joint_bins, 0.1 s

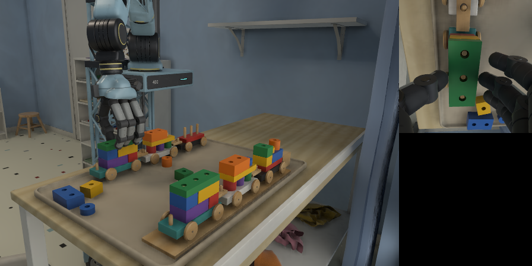R joints 52 35 -3 111 11 32 -60, 439 -503 115, 8 0 -100, 99 -6 8, 41, tips 0 -36 172, 30 39 178, 0 28 178, -30 40 178. Torso joints 485. Base. Camera 1096 -1063 357, -54 80 -26, 82 57 2

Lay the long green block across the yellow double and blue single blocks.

128 127 127 125 127 132 128 109 128 124 129 128 131 128 128 134 128 128 131 128 128 128 128 128
